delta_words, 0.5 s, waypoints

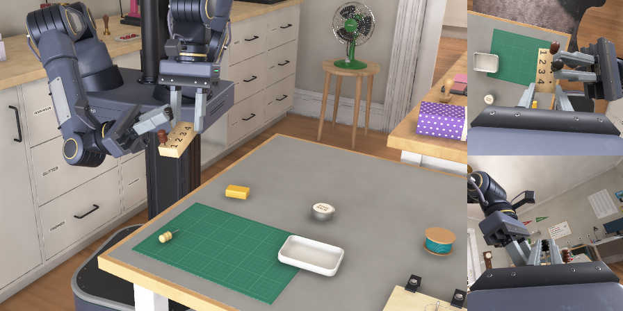R -123 352 966, 80 -50 -34, -25 24 -94, 15. L -83 383 1001, -4 97 -25, -92 6 38, 39. Camera 1376, 1 41 91, 100 -2 0

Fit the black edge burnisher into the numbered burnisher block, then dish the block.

R right 3 down 3 tipaway 0 close 15 L right 0 close 39
